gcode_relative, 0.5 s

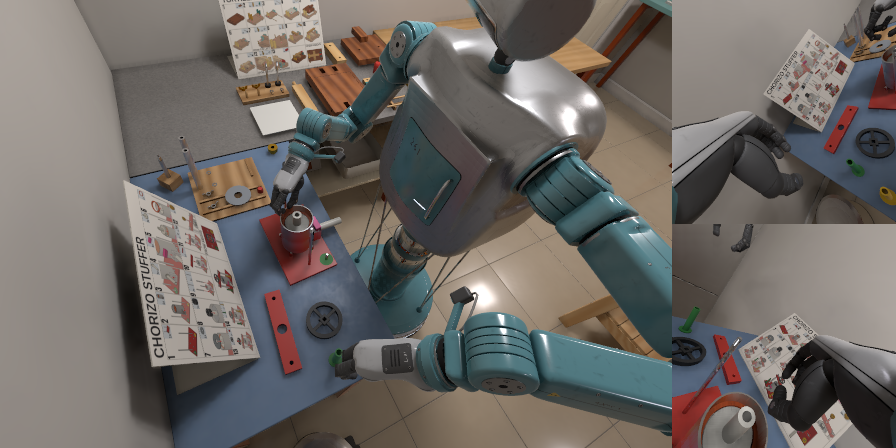R 446 -81 192, 25 25 -93, 78 52 35, 5, tips 18 32 107, 18 62 108, 7 44 74. L 449 330 301, 0 0 -100, -90 43 0, 35, tips 15 -22 124, 21 -72 125, 4 -72 125. Base. Camera 583 363 840, -31 -47 -83, -90 42 10

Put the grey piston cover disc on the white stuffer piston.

T1 G91 G1 X0.0 Y0.0 Z0.0 A0.0 B0.0 C0.0 S95.2
T1 M100 (thumb) -1.4 -42.6 17.0
T1 M100 (index) 2.0 41.5 15.5
T1 M100 (middle) -2.7 55.9 51.9
T2 G91 G1 X0.0 Y0.0 Z0.0 A0.0 B0.0 C0.0 S35.0
